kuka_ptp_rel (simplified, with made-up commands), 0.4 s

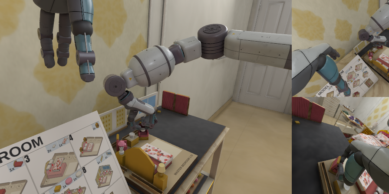R joints 124 -2 -118 73 -66 105 12, 668 88 874, -3 -4 -100, -54 -84 5, 6, tips 24 37 133, 27 73 136, 9 55 82. L joints 89 108 -33 132 98 -73 33, 464 452 1228, 0 0 -100, -100 0 0, 119, tips 22 14 152, 30 -130 154, 6 -130 154. Torso joints 428. Base. Camera 130 564 1287, 70 -63 -34, -65 -76 5

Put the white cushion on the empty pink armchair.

R: PTP_REL {A1 -1.05, A2 0.38, A3 1.28, A4 -0.13, A5 -1.47, A6 0.80, A7 0.43}
R: GRIP(0.0)
L: PTP_REL {A1 0.07, A2 -0.11, A3 0.41, A4 -0.16, A5 0.17, A6 -0.31, A7 -0.03}
SET_torso({t1 -2.2})
